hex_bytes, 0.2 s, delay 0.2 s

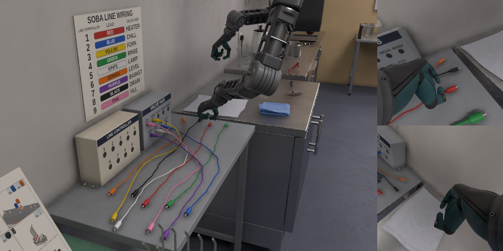R 177 407 1867, 20 98 -5, -95 21 22, 4, tips 17 33 106, 18 61 108, 6 43 74, -10 40 66. L 93 633 1582, 10 96 27, 94 0 -34, 4, tips 18 -33 107, 18 -61 108, 6 -43 75, -10 -40 66. Base. Camera 672, 0 39 92, 100 0 0

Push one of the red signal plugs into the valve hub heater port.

800800800800800800F378008008008008008008008008008008008007D97FF8BD800800800F45800800800800800800800800800800800800800800800
